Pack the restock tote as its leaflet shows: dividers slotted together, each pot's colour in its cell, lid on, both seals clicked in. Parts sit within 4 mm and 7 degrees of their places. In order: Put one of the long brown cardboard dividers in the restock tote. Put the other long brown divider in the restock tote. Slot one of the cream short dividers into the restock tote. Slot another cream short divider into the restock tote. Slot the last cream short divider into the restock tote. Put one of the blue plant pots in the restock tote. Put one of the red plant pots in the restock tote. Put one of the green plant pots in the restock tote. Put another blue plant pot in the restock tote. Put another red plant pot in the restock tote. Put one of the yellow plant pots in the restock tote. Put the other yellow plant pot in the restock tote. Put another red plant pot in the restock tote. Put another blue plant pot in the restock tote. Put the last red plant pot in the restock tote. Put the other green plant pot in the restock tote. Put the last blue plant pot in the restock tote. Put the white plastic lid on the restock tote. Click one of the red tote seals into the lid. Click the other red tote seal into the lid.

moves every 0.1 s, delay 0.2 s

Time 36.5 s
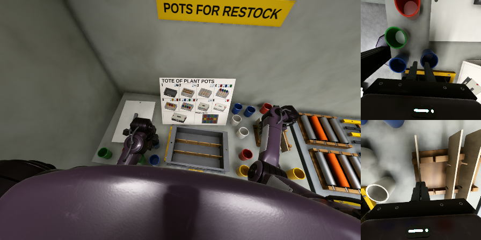C560 R623676329500600500599500486002e571614261 L463665308500600500514500599018e435618222

R497481498
R488469496
R477463494500499500500
R472470493500492500500
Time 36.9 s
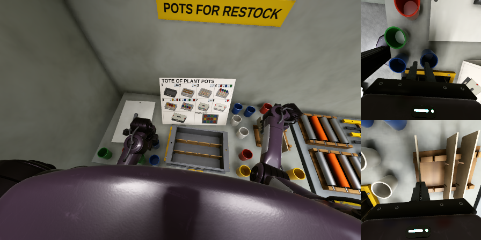C560 R622671328500600500599500486002e573614259 L462665308500600500514500599018e435618222

R472480493500484501500
R475488494500475501500
R477492495500469500500
R476494495500466500500
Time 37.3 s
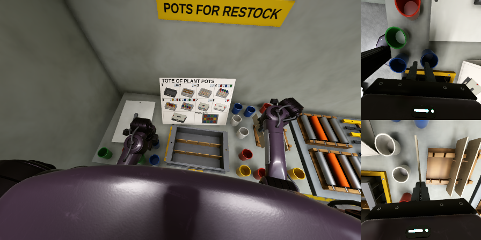C560 R611659326500600500600500503002e578617250 L463665308500600500514500599018e435618222

R474494494500465500500
R471495493500465500500e494504488
R469496493500466500500
R467498493500466500500
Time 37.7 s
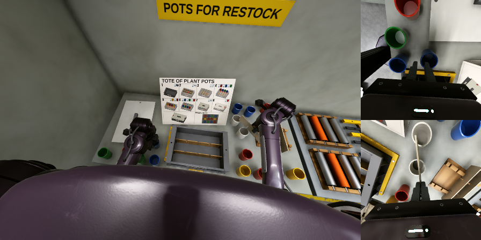C560 R600657324500600500585500553002e575619244 L463665308500600500514500599018e435618222

R464499492500466500500
R463499491500466500500
R463499492500466500500
R463499492500465500500
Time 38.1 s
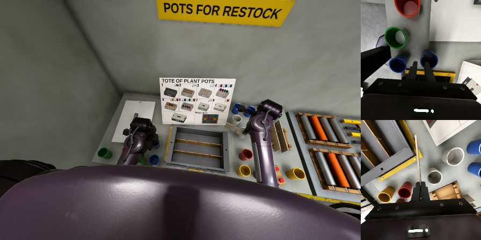C560 R585656321500600500547500588002e571621237 L463665308500600500514500599018e435618222

R463499492500465501500e492502490
R462500491500466501500
R463500491500466500500
R463499492500466500500
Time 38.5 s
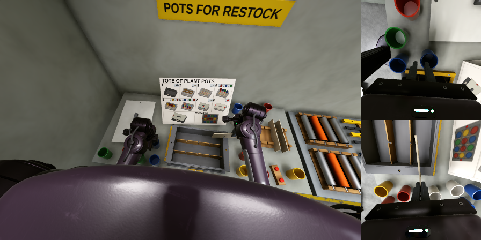C560 R569656318500600500495500600002e567622232 L463665308500600500514500599018e435618222

R462499492500466500500
R462500492500466501500
R463500491500466501500
R463499491500466500500
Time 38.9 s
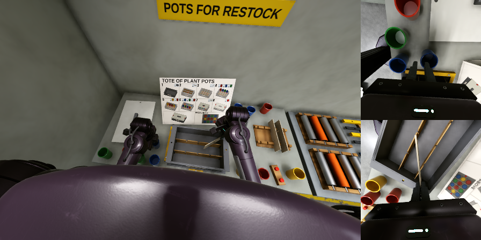C560 R552656315500600500445500584002e564622228 L463665308500600500514500599018e435618223

R463499492500466500500
R464500492500467501500e494500501
R466500492500468501500
R474499494500476500500
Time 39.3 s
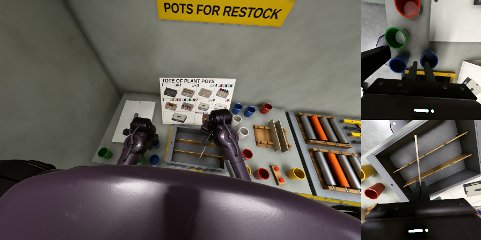C560 R536656312500600500411500545002e560622227 L463665308500600500514500599018e435618223

R484499496500485500500
R493500497500493500500
R498500498500498501500
hold
